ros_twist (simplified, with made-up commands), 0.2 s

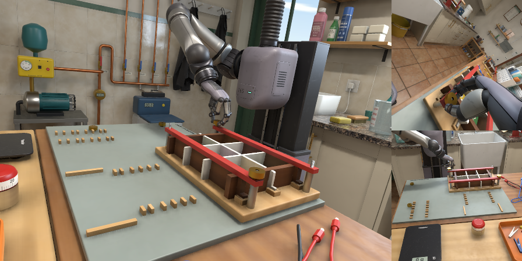R 325 106 101, -1 -1 -100, -20 98 -1, 18, tips 13 24 104, 20 56 105, 6 54 105, -8 36 47. Base. Camera 807 693 261, -55 -79 -25, -83 54 12

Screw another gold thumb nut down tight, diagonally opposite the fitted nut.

twist: {linear: {x: -0.002, y: -0.002, z: 0.000}, angular: {x: 0.00, y: 0.00, z: 0.12}}
gripper: {position: 0.003}
thumb: {thumb_x: -0.009, thumb_y: -0.043, thumb_z: 0.018}
index: {index_x: 0.001, index_y: 0.022, index_z: 0.007}
middle: {middle_x: 0.002, middle_y: 0.019, middle_z: 0.009}
ring: {ring_x: 0.000, ring_y: 0.000, ring_z: 0.000}
cmd_vel: {linear: {x: 0.000, y: 0.000}, angular: {z: 0.00}}
